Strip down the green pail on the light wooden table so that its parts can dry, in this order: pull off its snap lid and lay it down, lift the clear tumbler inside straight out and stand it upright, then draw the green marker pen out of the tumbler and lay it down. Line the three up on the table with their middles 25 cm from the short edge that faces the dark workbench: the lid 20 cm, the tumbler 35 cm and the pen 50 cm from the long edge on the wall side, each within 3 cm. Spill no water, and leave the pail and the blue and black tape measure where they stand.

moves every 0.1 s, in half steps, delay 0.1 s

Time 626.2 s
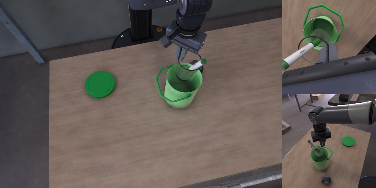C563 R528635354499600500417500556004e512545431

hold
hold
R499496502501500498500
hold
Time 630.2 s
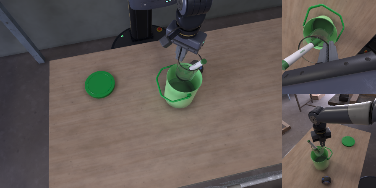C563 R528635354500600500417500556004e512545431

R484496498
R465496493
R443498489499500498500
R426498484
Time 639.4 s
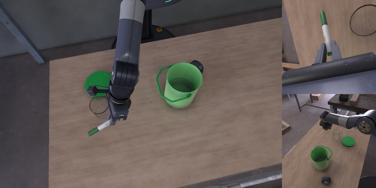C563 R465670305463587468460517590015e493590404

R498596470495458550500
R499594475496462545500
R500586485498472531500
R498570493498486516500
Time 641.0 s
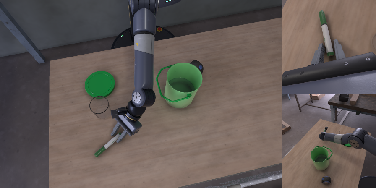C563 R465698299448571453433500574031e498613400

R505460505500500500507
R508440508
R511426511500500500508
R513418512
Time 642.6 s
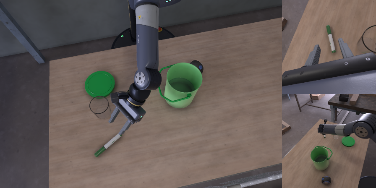C563 R469671303448571453433500574050e500587404

hold
hold
hold
hold
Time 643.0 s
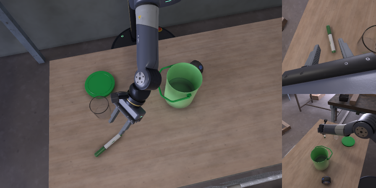C563 R469671303448571453433500574050e500587404

hold
hold
hold
hold
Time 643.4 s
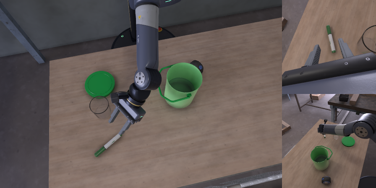C563 R469671303448571453433500574050e500587404

done
